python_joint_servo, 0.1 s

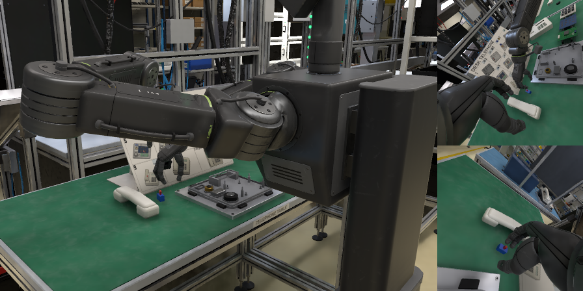R joints 93 24 -110 95 87 -35 6, 509 30 67, -1 -2 -100, 39 92 -2, 33, tips 13 16 105, 20 61 106, 6 62 105, -9 34 56, -19 34 49. L joints 121 67 -108 133 89 -57 28, 421 163 232, 0 0 -100, -76 65 0, 52, tips 13 -7 105, 20 -71 105, 5 -72 105, -8 -34 55, -18 -33 50. Torso joints 756. Base. Camera -361 742 506, 66 -69 -29, -72 -69 0
right.servo_j([1.623, 0.426, -1.918, 1.666, 1.527, -0.620, 0.101])
right.gripper.move(0.033)
right.move_thumb(0.013, 0.016, 0.105)
right.move_index(0.020, 0.061, 0.106)
right.move_middle(0.006, 0.062, 0.105)
right.move_ring(-0.009, 0.034, 0.056)
right.move_little(-0.019, 0.034, 0.049)
left.servo_j([2.109, 1.174, -1.882, 2.321, 1.554, -0.988, 0.494])
left.gripper.move(0.052)
left.move_thumb(0.013, -0.007, 0.105)
left.move_index(0.020, -0.071, 0.105)
left.move_middle(0.005, -0.072, 0.105)
left.move_ring(-0.008, -0.034, 0.055)
left.move_little(-0.018, -0.033, 0.050)
torso.move(0.756)
base.move(0.000, 0.000, 0.000)

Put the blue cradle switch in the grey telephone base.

right.servo_j([1.566, 0.334, -1.847, 1.480, 1.751, -0.664, -0.256])
right.move_index(0.020, 0.062, 0.106)
right.move_ring(-0.009, 0.033, 0.056)
right.move_little(-0.018, 0.034, 0.049)
left.servo_j([2.110, 1.175, -1.882, 2.323, 1.555, -0.988, 0.495])
